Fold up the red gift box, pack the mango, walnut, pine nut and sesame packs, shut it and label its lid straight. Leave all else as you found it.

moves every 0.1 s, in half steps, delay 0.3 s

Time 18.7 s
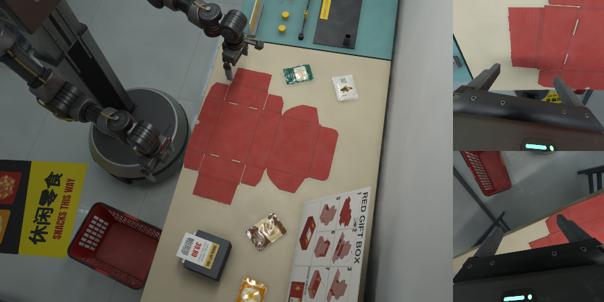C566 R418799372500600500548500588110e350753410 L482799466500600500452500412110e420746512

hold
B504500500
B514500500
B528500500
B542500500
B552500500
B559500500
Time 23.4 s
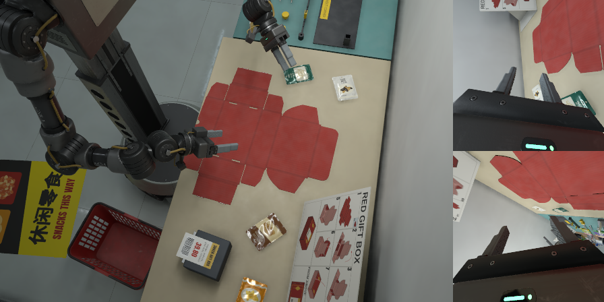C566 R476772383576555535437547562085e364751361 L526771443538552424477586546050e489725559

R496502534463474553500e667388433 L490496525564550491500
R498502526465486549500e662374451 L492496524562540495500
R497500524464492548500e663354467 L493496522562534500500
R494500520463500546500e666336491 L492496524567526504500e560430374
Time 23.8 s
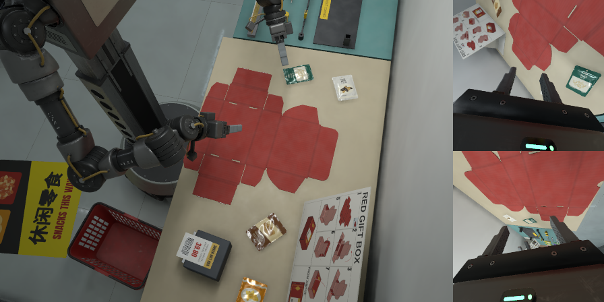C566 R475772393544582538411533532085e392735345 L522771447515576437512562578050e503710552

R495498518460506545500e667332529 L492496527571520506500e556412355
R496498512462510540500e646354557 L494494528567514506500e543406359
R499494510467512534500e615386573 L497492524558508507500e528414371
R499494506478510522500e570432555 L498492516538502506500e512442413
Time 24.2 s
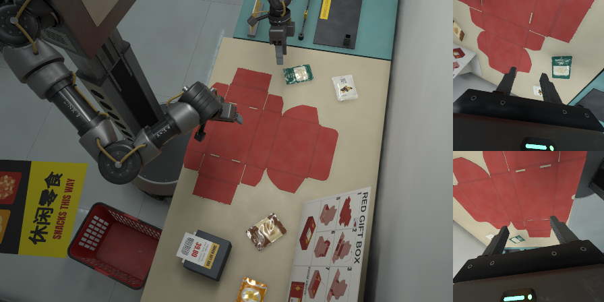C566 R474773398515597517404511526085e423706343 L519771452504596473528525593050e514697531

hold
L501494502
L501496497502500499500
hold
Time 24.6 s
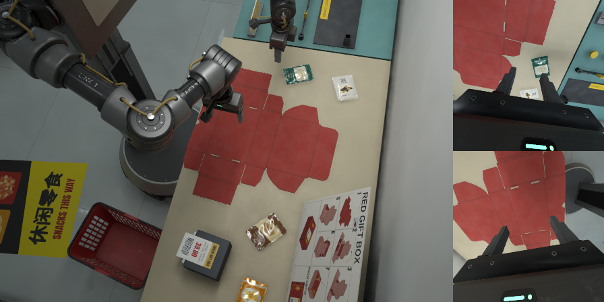C566 R474772400500600500405500531085e439690353 L519770455499600499531501595050e518685513

hold
hold
R500500500
R500504500 L498504501
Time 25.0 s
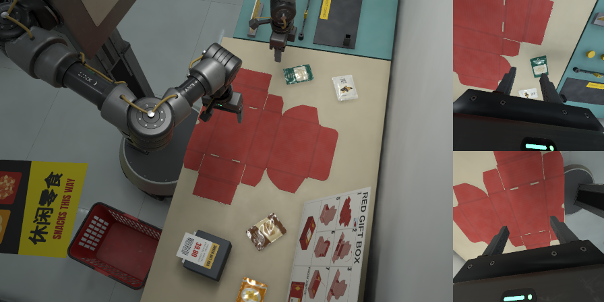C566 R474772400500600500405500531085e439690353 L519770455500600500531500595050e518685513

R500516500e501514502 L498514501e500516500
R500532500e501530502 L500530500e500532500
R500546500e501544502 L500546500e500546500
R500554500e499552503 L502556499e499552498
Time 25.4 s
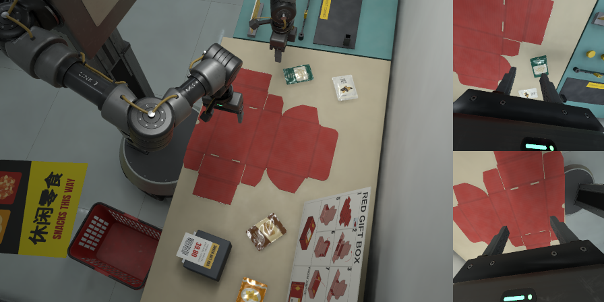C566 R474773400500600500405500531085e439691353 L519771455500600500531500595050e518686513

R500552500e499548503 L500554500e499550498
R500544500e501542502 L500544500e500542500
R500538500e501540502 L498538501e500540500
R497538499e501540502 L498538501e500540500
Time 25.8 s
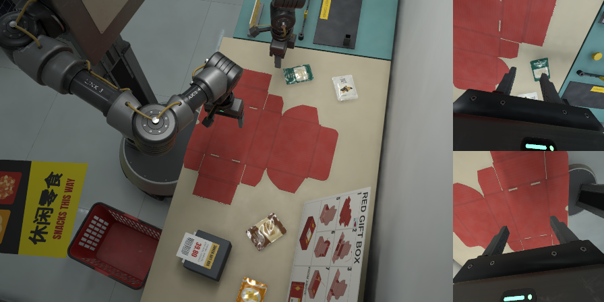C566 R474783400500600500405500531085e439701354 L519781455500600500531500595050e518696512

R498538501e501538502 L500538500e500538500
R500538500e503538501 L500536500e500536500
R500540500e501542502 L500540500e500540500
R499540498e501540502 L500540500e500540500
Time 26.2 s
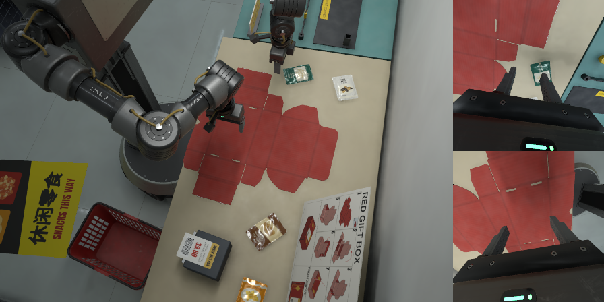C566 R474791400500600500405500531085e439708354 L519788455500600500531500595050e518703512

R499538498e501538502 L500538500e500540500
R500536500e503538501 L500536500e500538500
R500536500e503540501 L498536501e500540500
R500530500e503536501 L500532500e503536501
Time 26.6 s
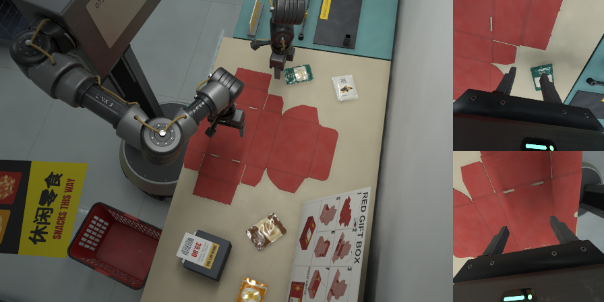C566 R474799400500600500405500531085e439716354 L519796455500600500531500595050e518711512

R500518500e503522501 Le502522499
L500506500
hold
hold
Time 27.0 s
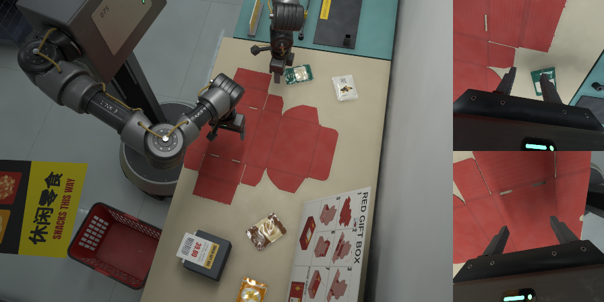C566 R474805400500600500405500531085e439723353 L519802455500600500531500595050e518718513

hold
hold
R498526501498500501500e503500505
R497550502e507500510
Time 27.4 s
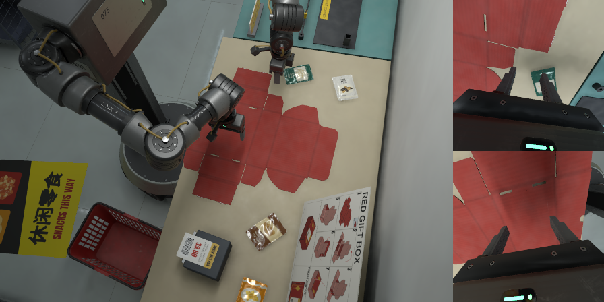C566 R474805400500600500405500531085e439723353 L519802455500600500531500595050e518718513

R496562501e509500513
R500556500e508500512 L500506500
R500540500e507500510 L498538501e500500493
R500526500e504500507 L498570504e498504487
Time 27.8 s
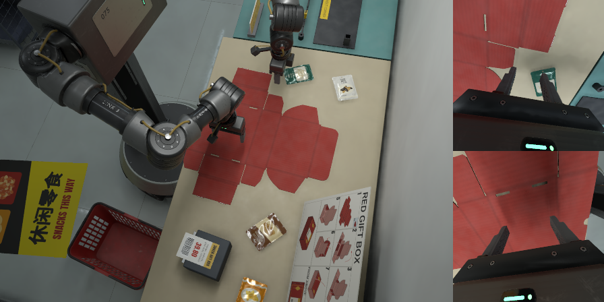C566 R473812400499600500405500531085e440723355 L519802455500600500531500595050e518718513

R499518498e502502503 L499580503e495516484
R500516500 L501570502
R498516501 L499548498
R498518501500500500500 L498528497
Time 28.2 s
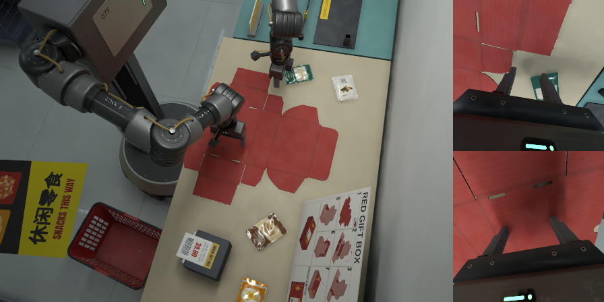C566 R473819400500600500405500531085e441723357 L519813456500600500531500595050e517719510

R498520501 L498512489
L497506485
L498496487
L500488493
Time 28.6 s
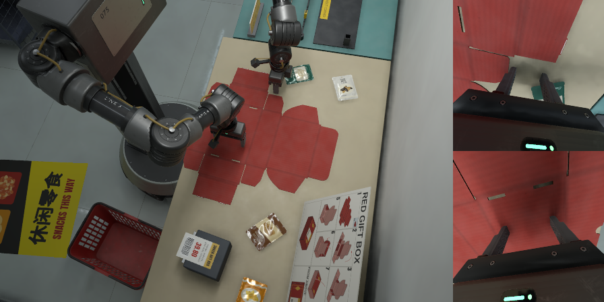C566 R473819400500600499405500531085e441723357 L518820455500600500531500595050e516723509

L501482494
L500480493
L500472488
L497466485
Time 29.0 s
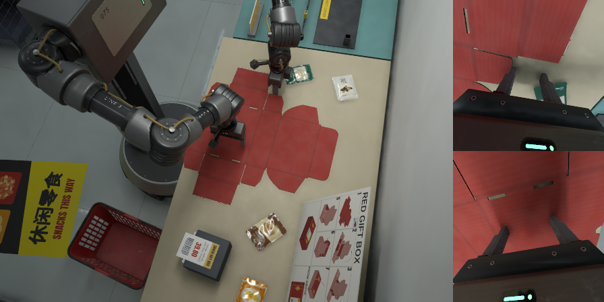C566 R473819400500600499405500531085e441723357 L518818454500600500531500595049e516723508

L496464479
L493464471e503466476
L489464462e502456467
L486466454e499462462
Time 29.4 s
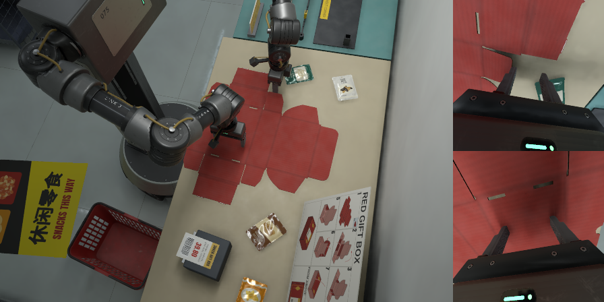C566 R473819400500600499405500531085e441723357 L517812452500600500531500595049e517719507

L484474446e495468448
L483482442e491472443
L482494440e488482441
L487500444
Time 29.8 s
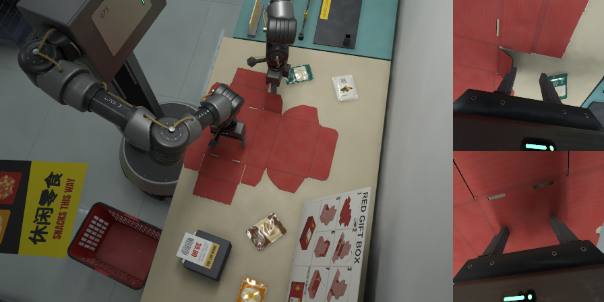C566 R473819400500600499405500531085e441723357 L515805445500600500531500595048e517711500

L486508447
L486516449
L487526451
L489534457
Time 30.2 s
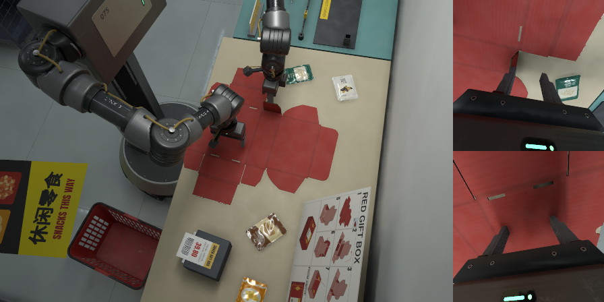C566 R473819400500600499405500531085e441723357 L512804434500600500531500595050e514710489

L491536465
L493536476
L495536482
L497536485
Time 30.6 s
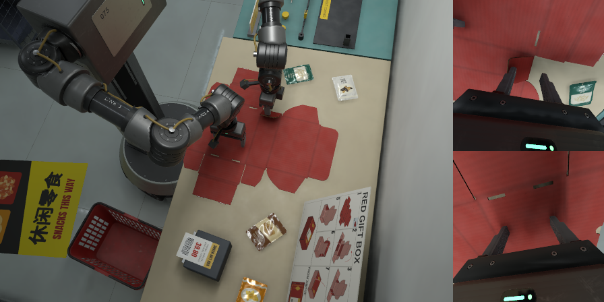C566 R473819400500600500405500531085e441723357 L509810426500600500531500595050e510714480

L501532490
hold
L504476507
L510434522
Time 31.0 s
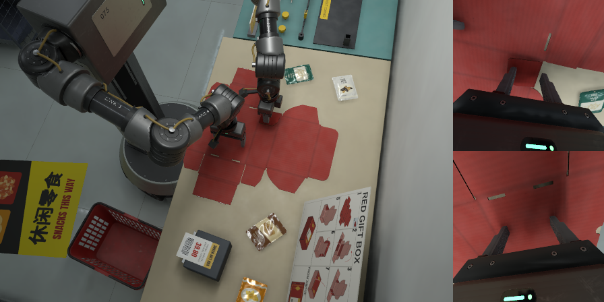C566 R473819400500600499405500531085e441723357 L508816423500600500531500595050e508719476

L522406559
L531408587
L527438571
L515476533
